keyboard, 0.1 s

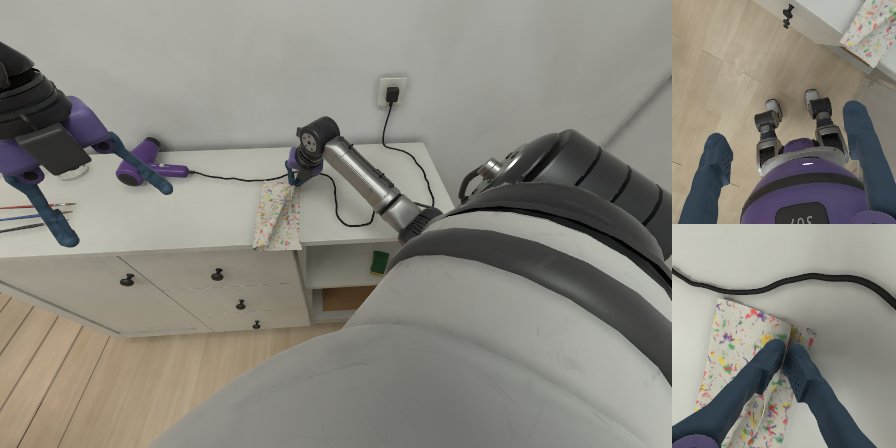R -119 501 565, -40 87 28, 92 40 7, 1. L -279 239 219, 0 100 0, 66 0 75, 100. Camera 1339, 0 78 63, 100 0 0

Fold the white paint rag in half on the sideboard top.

R> x1
